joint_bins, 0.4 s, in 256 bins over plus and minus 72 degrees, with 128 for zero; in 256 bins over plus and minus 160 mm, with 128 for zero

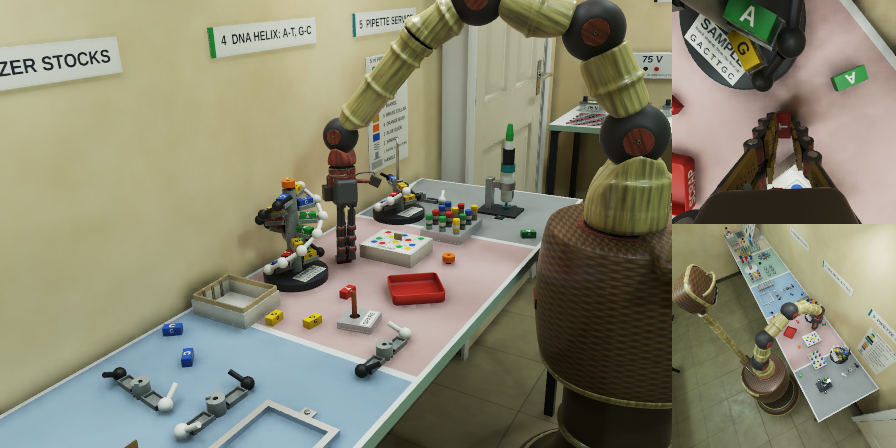R joints 4 24 36 78 9 43 -38, 645 -13 30, -1 11 -99, 46 -88 -10, 18. Torso joints 164. Base. Camera 322 1284 603, 24 -91 -35, -97 -23 -5

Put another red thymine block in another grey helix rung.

128 127 127 129 128 130 128 23 128 128 128 128
